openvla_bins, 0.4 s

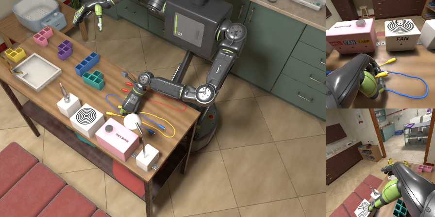R -321 -352 1255, -27 96 6, -96 -27 10, 96, tips 15 -12 123, 21 106 124, 4 106 125, -13 107 122, -28 104 102. L -211 1 1518, -45 32 83, 28 -84 47, 1, tips 18 -35 106, 18 -58 108, 6 -44 64, -10 -41 57, -22 -41 52. Base. Camera 1277, 3 -56 -83

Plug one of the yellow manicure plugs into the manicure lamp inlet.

128 128 128 128 128 128 255 128 128 128 128 128 128 128 128 128 128 128 128 128 128 128 167 104 88 136 102 86 1 128 129 129 128 126 130 128 127 127 128 126 127 128 128 128 128 128 128
